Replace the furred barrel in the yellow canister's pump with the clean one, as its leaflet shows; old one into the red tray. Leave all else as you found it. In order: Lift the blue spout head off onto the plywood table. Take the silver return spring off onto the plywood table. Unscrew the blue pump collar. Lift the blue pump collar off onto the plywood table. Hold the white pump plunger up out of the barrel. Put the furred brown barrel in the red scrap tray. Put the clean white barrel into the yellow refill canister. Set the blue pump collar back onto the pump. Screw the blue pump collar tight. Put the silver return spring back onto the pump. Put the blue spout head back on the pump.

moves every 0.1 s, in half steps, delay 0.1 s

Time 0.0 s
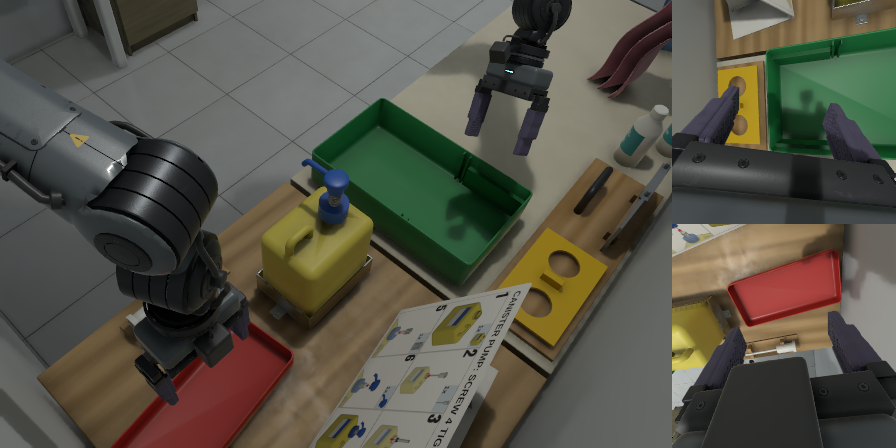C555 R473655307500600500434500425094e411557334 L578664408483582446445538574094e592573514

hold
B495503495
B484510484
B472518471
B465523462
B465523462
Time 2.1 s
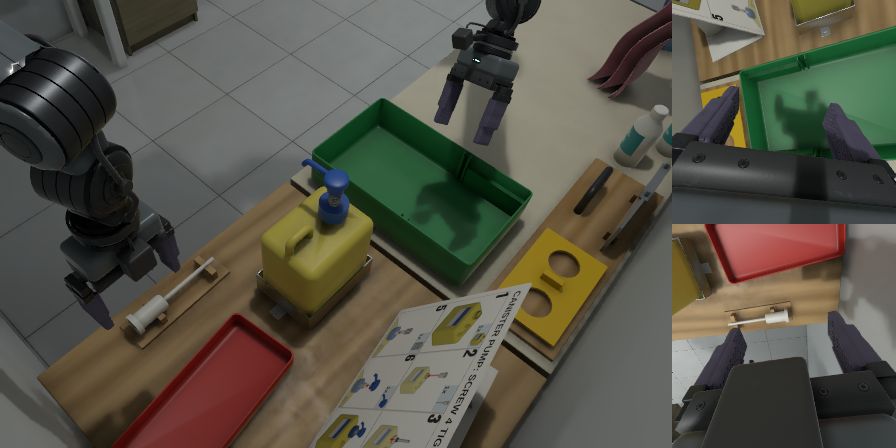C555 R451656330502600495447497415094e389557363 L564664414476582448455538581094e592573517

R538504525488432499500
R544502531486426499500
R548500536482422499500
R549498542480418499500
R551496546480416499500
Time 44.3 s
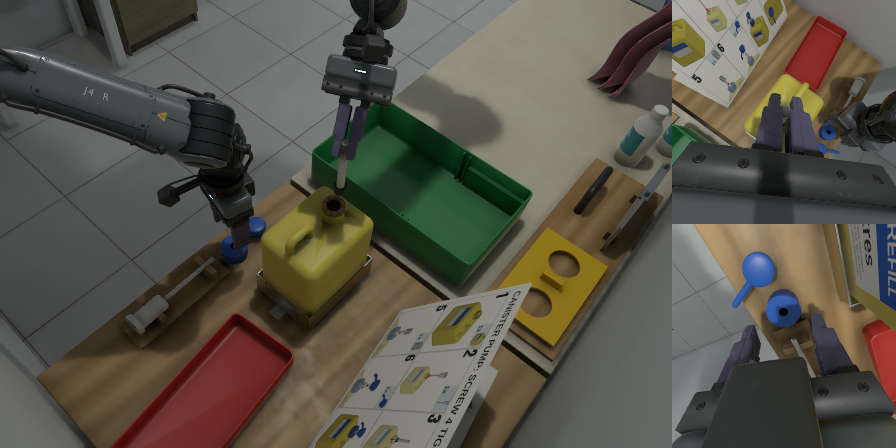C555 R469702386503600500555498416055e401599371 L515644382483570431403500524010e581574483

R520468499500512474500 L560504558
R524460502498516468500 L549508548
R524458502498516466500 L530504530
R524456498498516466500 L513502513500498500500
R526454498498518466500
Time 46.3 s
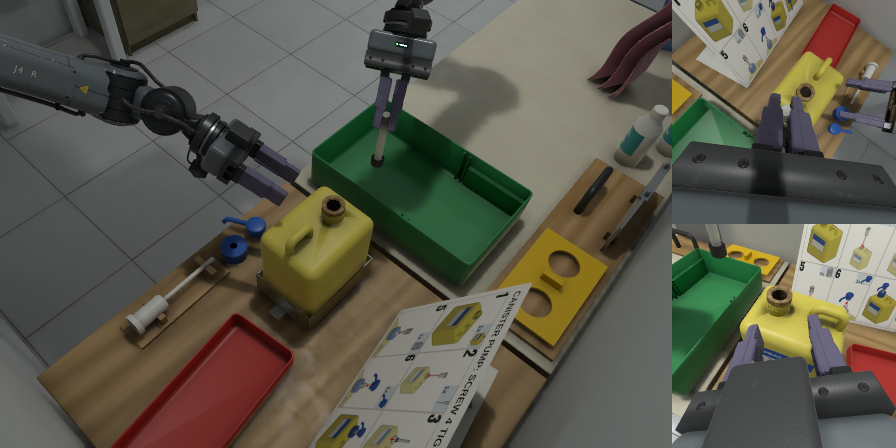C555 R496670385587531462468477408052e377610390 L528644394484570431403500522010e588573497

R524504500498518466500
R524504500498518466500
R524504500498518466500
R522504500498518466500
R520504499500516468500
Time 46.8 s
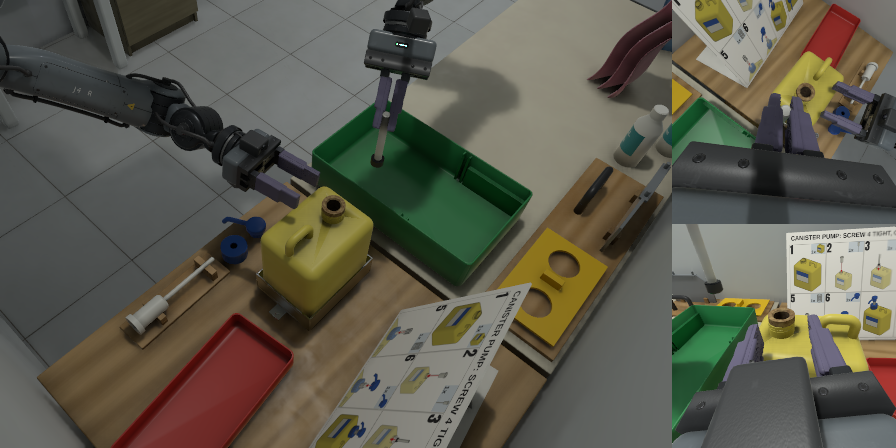C555 R502671385586504448449488415052e386624401 L528644394484570431402500522010e588573497

R516502501500514474500
R512502501499510482500
R506502500499506490500
hold
hold
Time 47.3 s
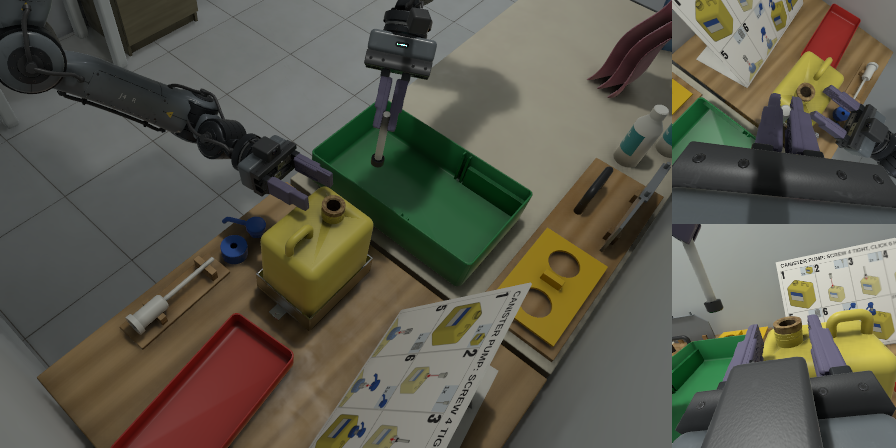C555 R505672385578486439439500421052e397634414 L528644394484570431403500522010e588573497

hold
R506500494
R513498489
R521496483
R526496480
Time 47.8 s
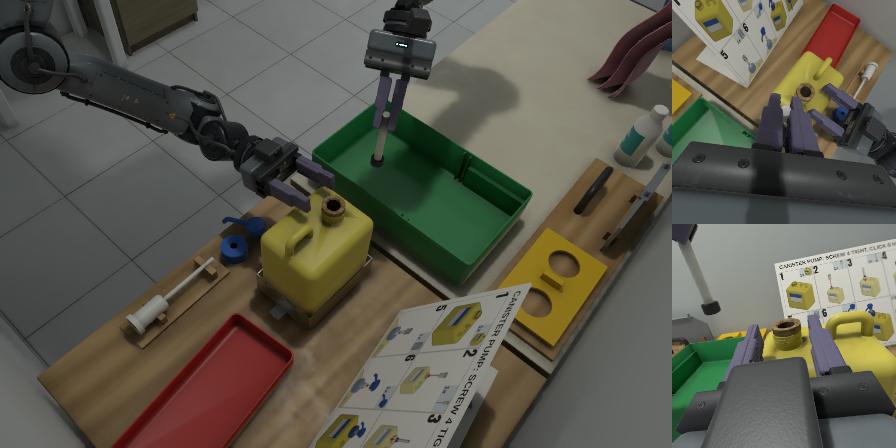C555 R507672383578486439439500421052e399634413 L528644394484570431402500522010e588573497

R526496478502500500500
R524496480
R517498487
R508500495
R502500498
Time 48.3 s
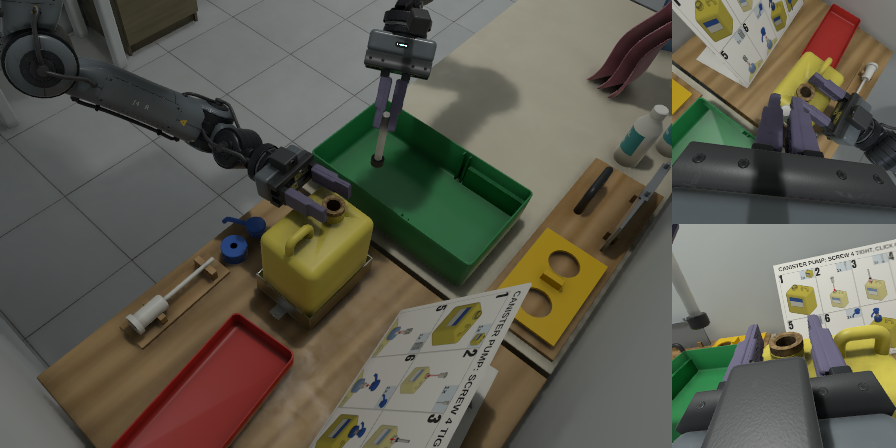C555 R513671379578486439439501421052e402634411 L528644394484570431402500522010e588573497

hold
R500500500500500500460
R500500500500500500460
R500500500500500500460
hold
hold
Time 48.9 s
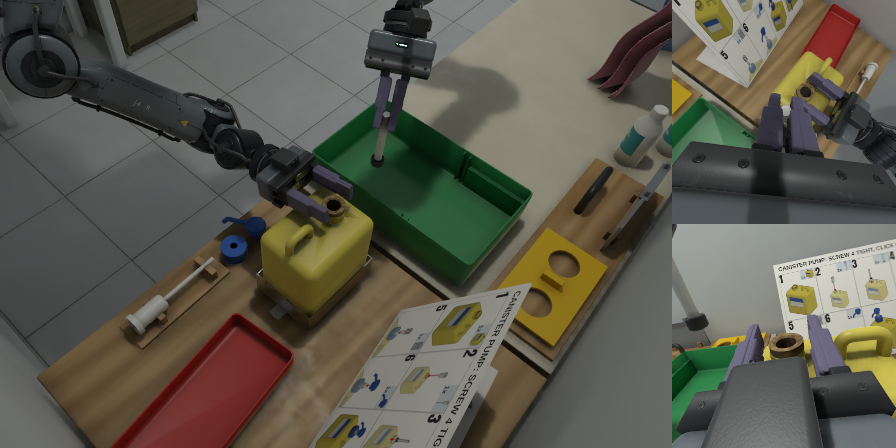C555 R513671379578487439439501421038e402634411 L528644394484570431403500522010e588573497

R500500500500500500462
hold
R500494500
R500484500
R500466500
R500450500
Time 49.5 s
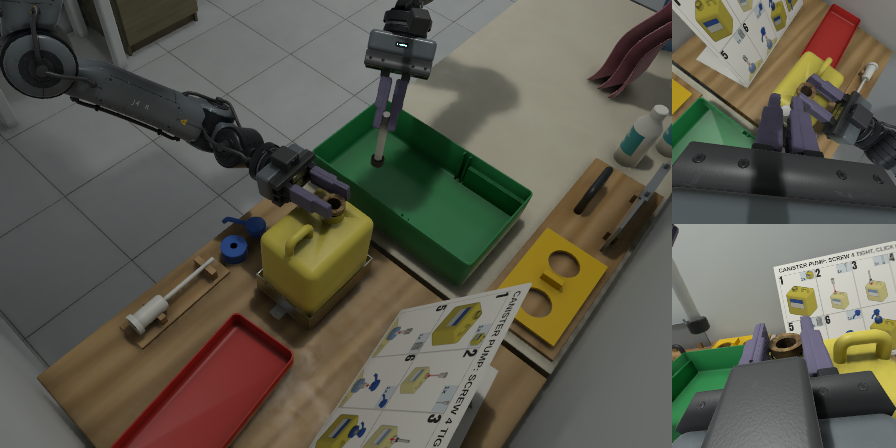C555 R513668379578487439439500421037e401633410 L528644394484570431403500522010e588573497

R498430500
R500414500
R500404498e475472460
R500400498
R500400498
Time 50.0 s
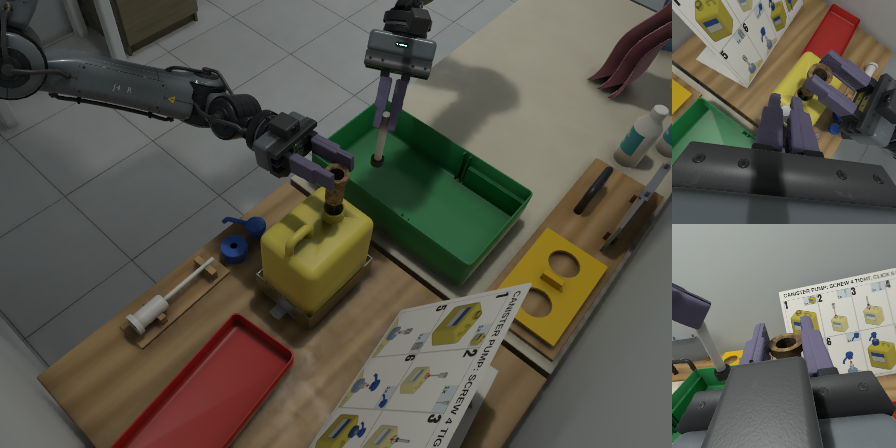C555 R513646379578487439439500421037e393626401 L528644394484570431403500522010e588573497

R500400500
R496406498500500500500e488476471
R493416489502502502500
R480446472506506506500
R465480455509510513500
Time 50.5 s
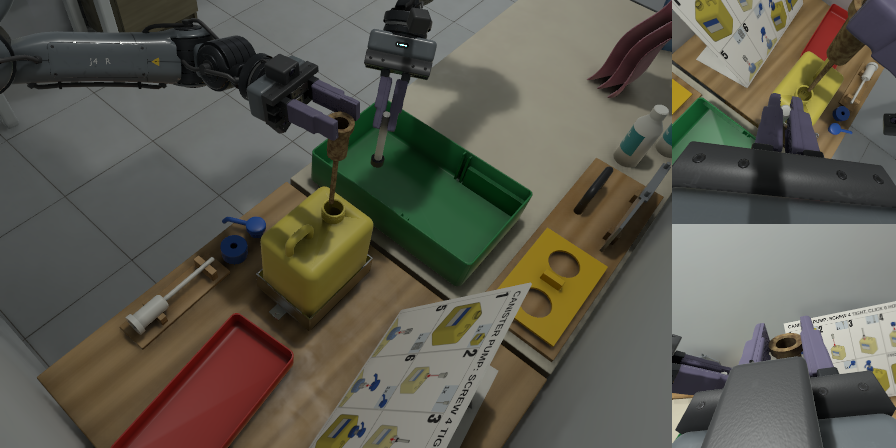C555 R512621377578489438438501422037e389620394 L528644394484570431403500522010e588573497

R450514436515512519500
R440538421519516521500
R432548417520520524500e458448473
R432550417522520526500
R432550415522518526500
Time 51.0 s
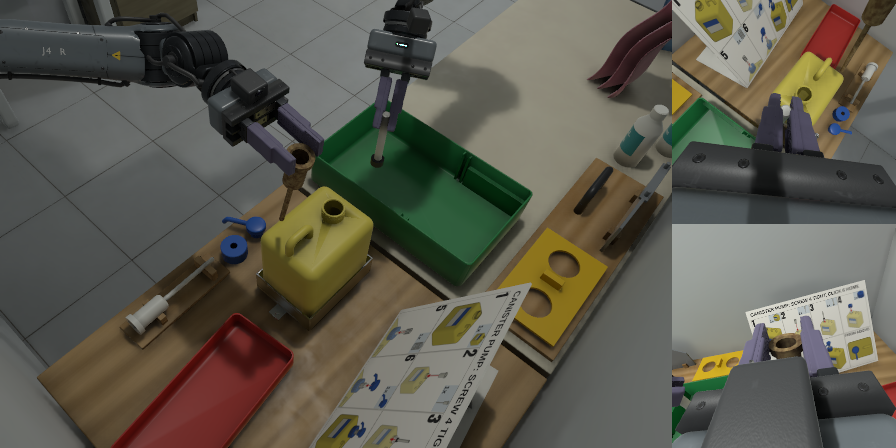C555 R496629358568514428427499432037e377606387 L528644394484570431403500522010e588573497

R432552417520518526500
R434552421520520524500
R439550427523520520500
R448550438525522514500
R457550451524524506500
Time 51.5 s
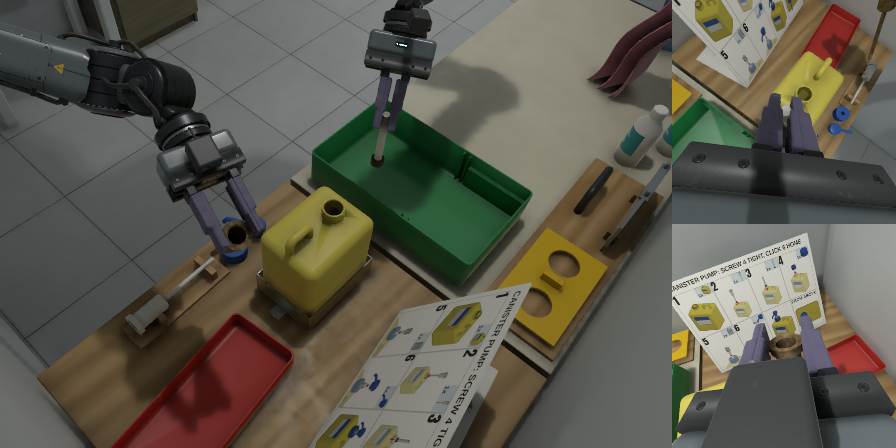C555 R479643336548542423416496446037e369592382 L528644394484570431402500522010e588573497

R469552462524526498500
R474552468525528494500e506504496
R476552470525528492500
R478550470525528490500
R480552472527530492500
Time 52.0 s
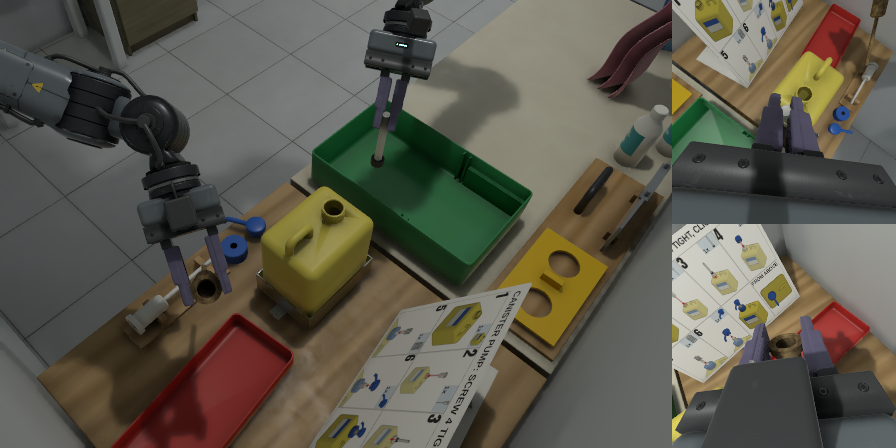C555 R470657325530558424405509469037e371594382 L528644394484570431402500522010e588573497

R478552472527530492500
R478552472525528492500
R478552474525528492500
R480550474525528492500
R478552472525528492500
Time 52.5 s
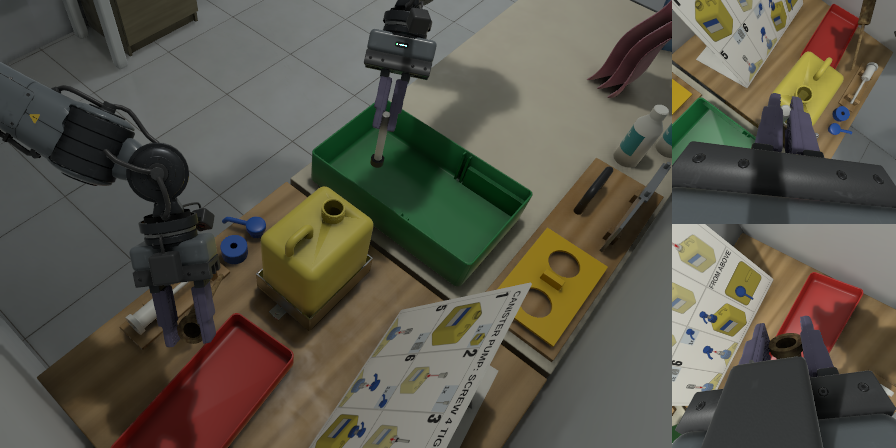C555 R464671318516573433402521500037e377606386 L528644394484570431402500522010e588573497

R478552472525530492500e539536509
R480550474525530492500
R480548472523528492500
R480550474523528492500
R480548474525528492500
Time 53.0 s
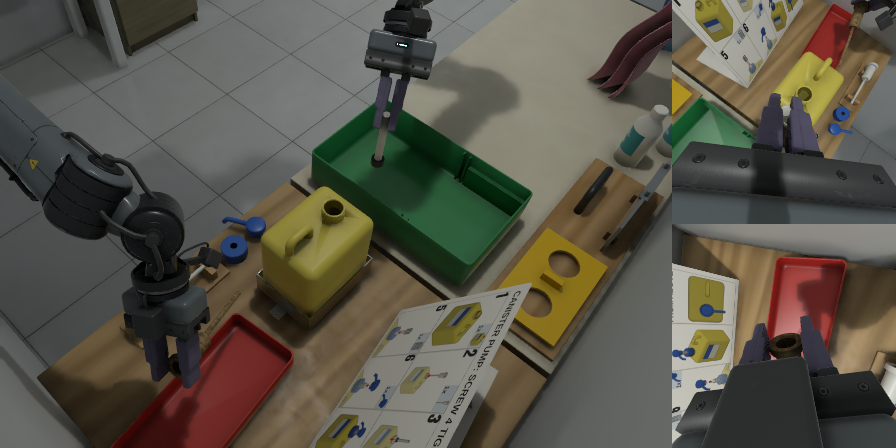C555 R458686310506586449409525532037e389615388 L528644394484570431402500522010e588573497

R482548475525528492500
R482546475523528492500
R482544477521526491500
R487534481517520493500
R493522487510514497500
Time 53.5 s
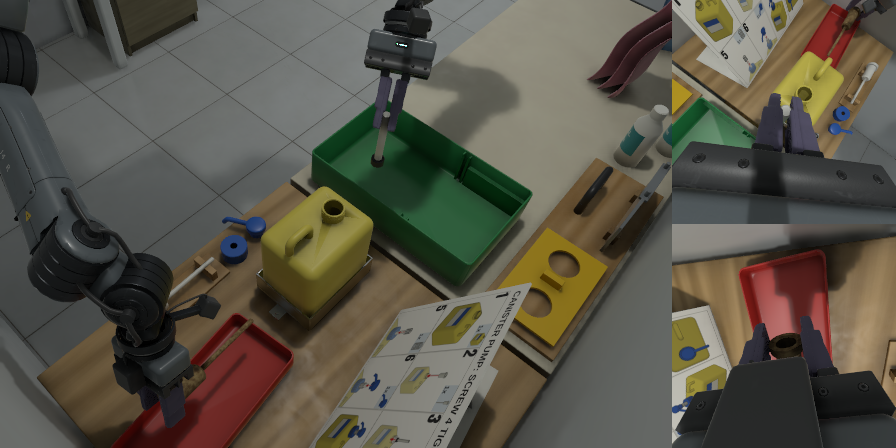C555 R454698304503594466421523557037e401617386 L528644394484570431402500522010e588573497

R496510496506506498500
hold
R498500500
hold
R500502500
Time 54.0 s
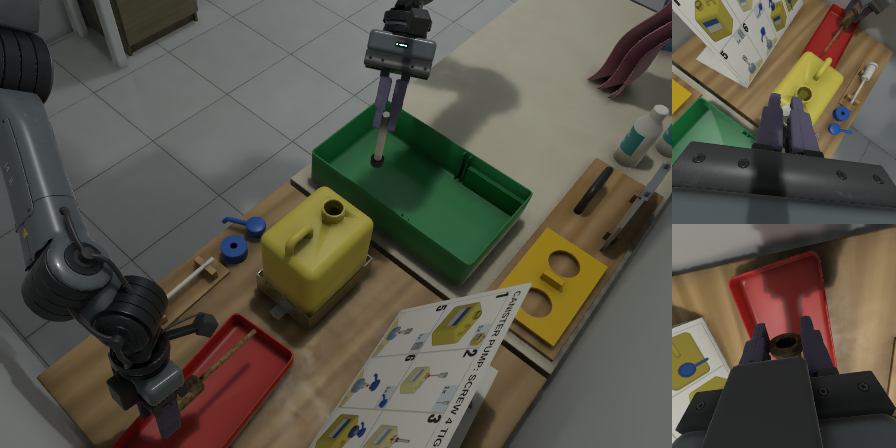C555 R453701303503596471425521563037e406617384 L528644394484570431403500522010e588573497

R500512500
R500524502
R502540504
R504554504
R504556502
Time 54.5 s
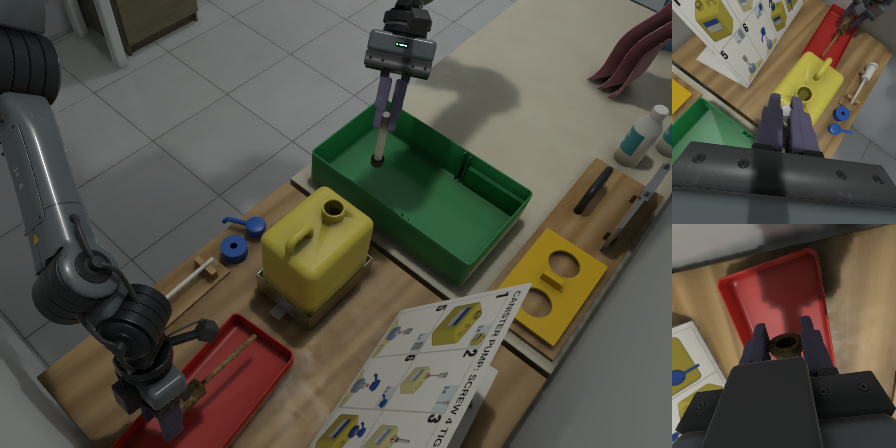C555 R453709303503596472425521563037e409617385 L528644394484570431402500522010e588573497

R502550500
R500536500
R500522500498500500513
hold
R500502500
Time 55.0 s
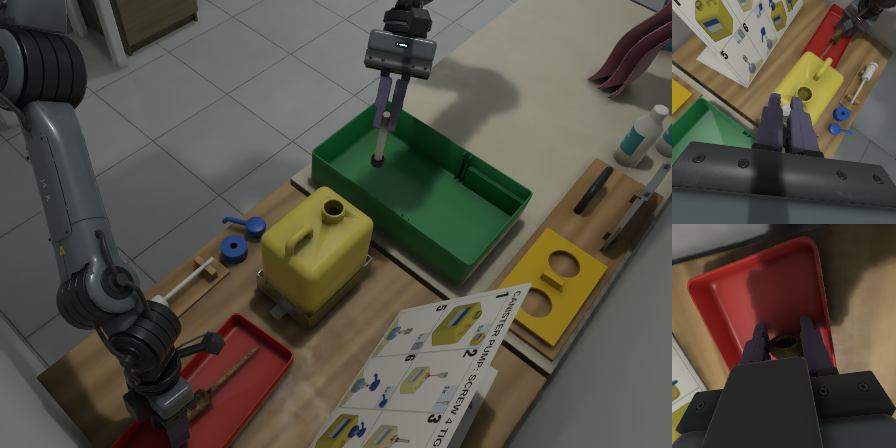C555 R453718303503596471425521563037e415617384 L528644394484570431403500522010e588573497

hold
R500498502
R500486506
R497470510e466502504
R495450520502502500500e447502508
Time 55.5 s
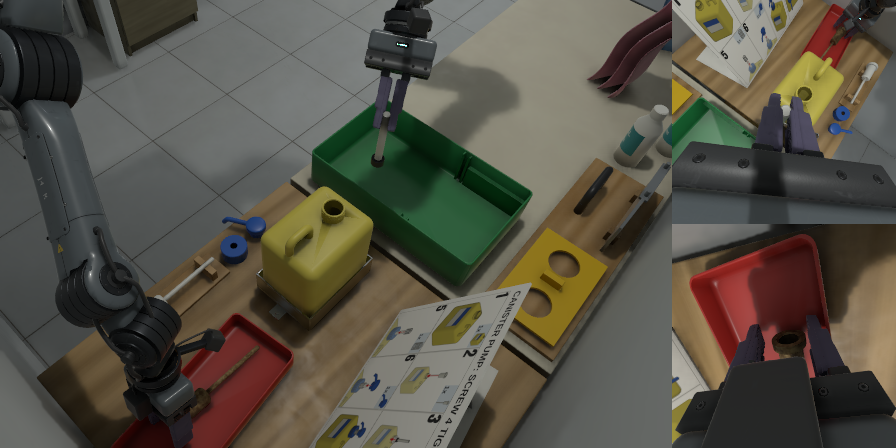C555 R453716304503596471425521563050e413618385 L528644394484570431403500522010e588573497

R490434531504500502506
R476440552506500504500
R465456570508500507500
R452478585511500509500
R443494594513500511500
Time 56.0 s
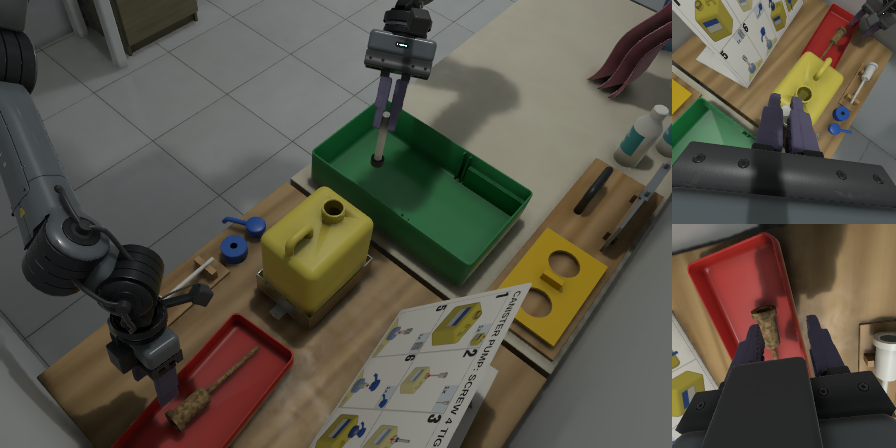C555 R446701320498597476425514564056e394621393 L528644394484570431403500522010e588573497

R441502598513500511500e455514541
R443502594513500511500
R450502577513500509500
R464502560510500507500
R480502533506500504500
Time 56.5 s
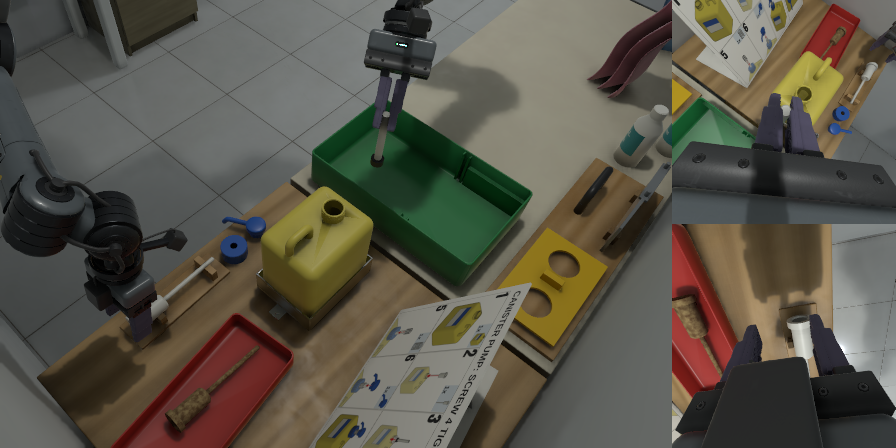C555 R432701342490598486424502564056e384624404 L528644394484570431403500522010e588573497

R493502512
hold
hold
R500510500
R500522500
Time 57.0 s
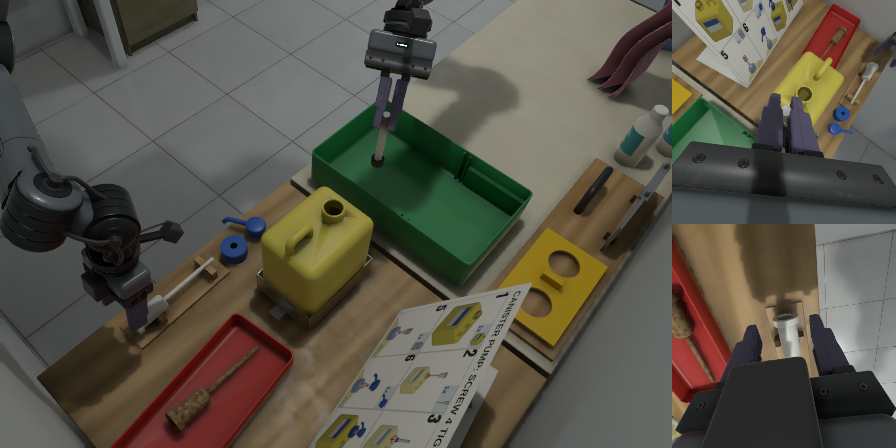C555 R431702344489599487424500565056e384625404 L528644394484570431402500522010e588573497

R500536498
R498546496
R494548496
R494542496
R496530496
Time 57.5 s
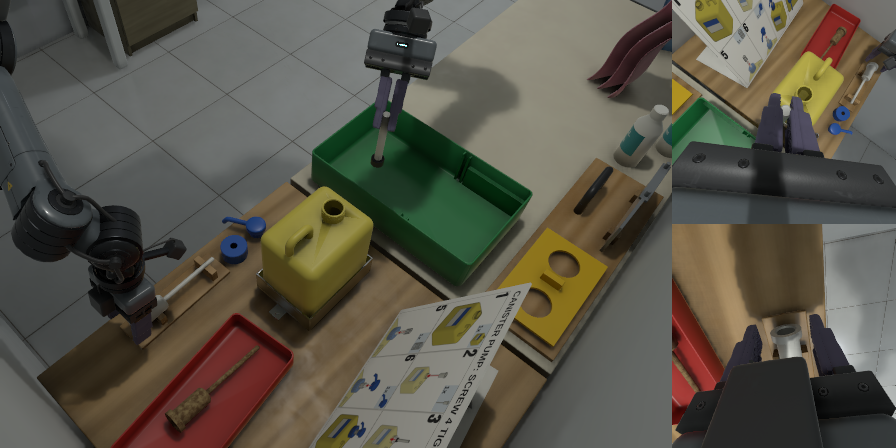C555 R430714343489599487424500565056e384625404 L528644394484570431403500522010e588573497

R498518496
R500508498
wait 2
R500500500500500500460
R500500500500500500460
R500500500500500500460
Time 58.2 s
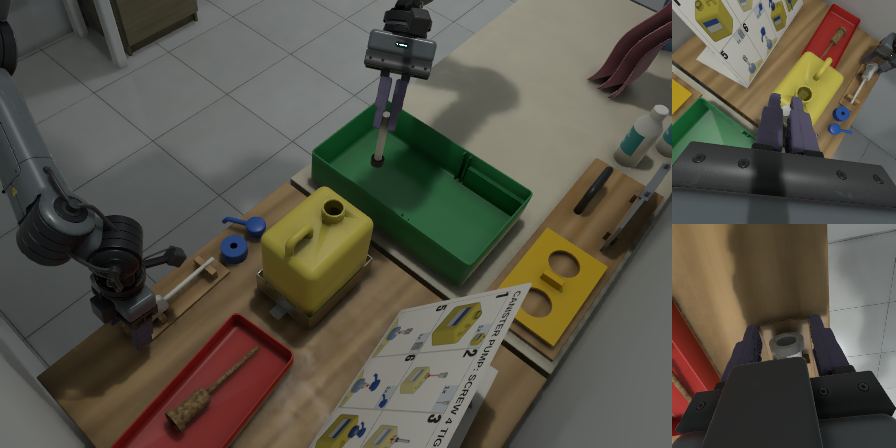C555 R430716342489599487424500565056e385625404 L528644394484570431403500522010e588573497

hold
R500500500500500500460
R500500500500500500462
hold
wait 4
R500488500
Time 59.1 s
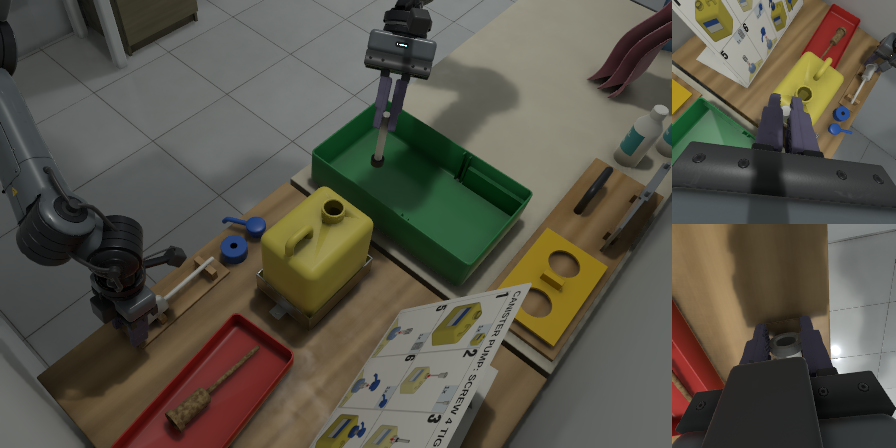C555 R430716342489599487424500565036e385625404 L528644394484570431403500522010e588573497

R500476500
R500460500500498500500
R504448502498494500500
R510446505494490502500e486492501
R518450507490484501500
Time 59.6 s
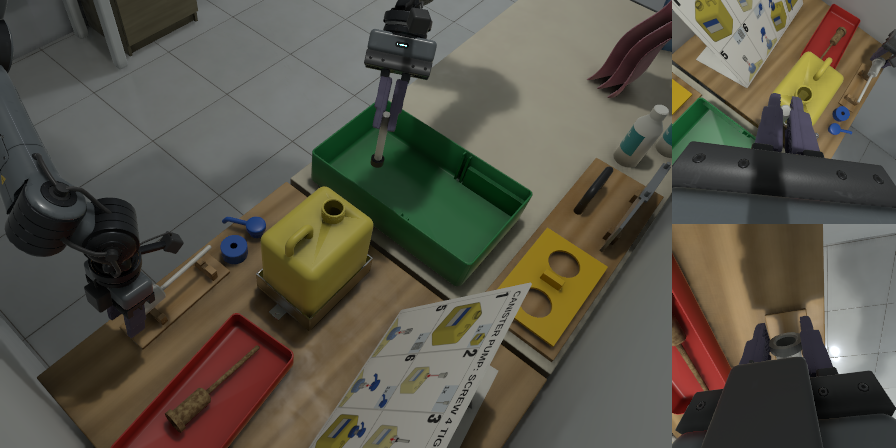C555 R431705343490598484421502561036e382624405 L528644394484570431403500522010e588573497

R525458510486476501500
R529466514484470501500
R533468514482468499500
R533470514482468499500
R533470514482468499500
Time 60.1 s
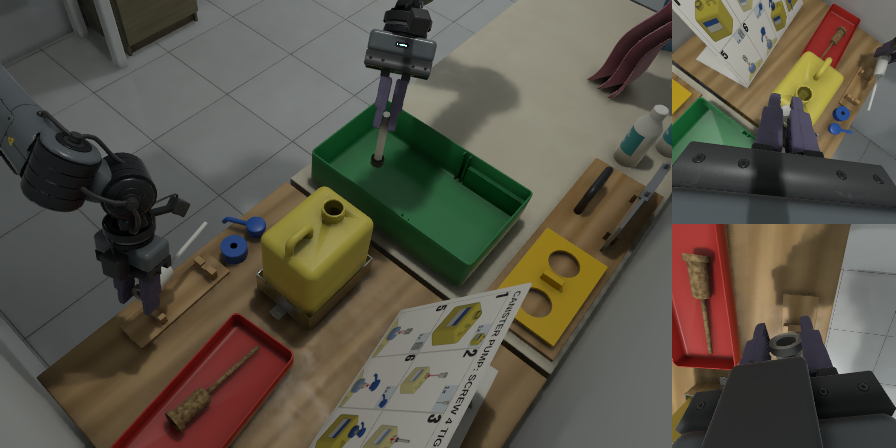C555 R439695346496594467407509537036e373619405 L528644394484570431403500522010e588573497

R535468515480466499500
R535468515480466501500
R535468517482468501500
R535466517482468499500
R535466517482468499500
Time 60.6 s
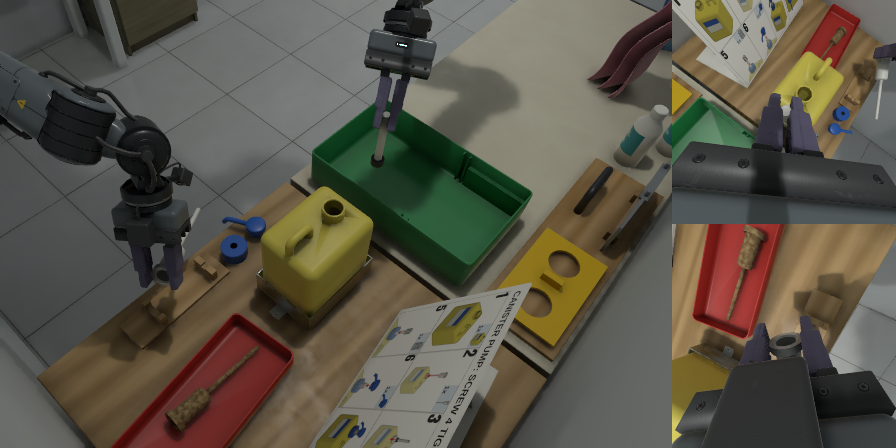C555 R449686351509587451401512504036e364607399 L528644394484570431402500522010e588573497

R535468517480468499500
R535468517480468499500
R535466517482468499500
R535466517482468499500
R537466519480468499500
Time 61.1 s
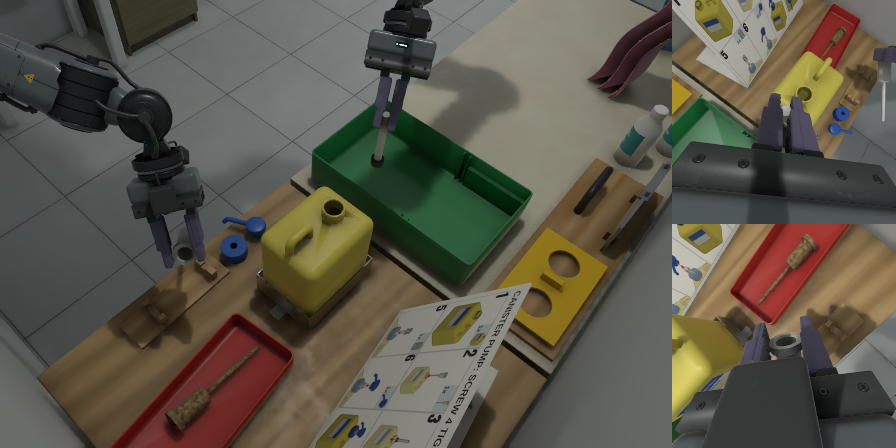C555 R458678355524578442404511475036e362598393 L528644394484570431403500522010e588573497

R537464519478468498500
R539458519476472496500
R545452519477476490500
R551444522473482486500
R553436522471488482500
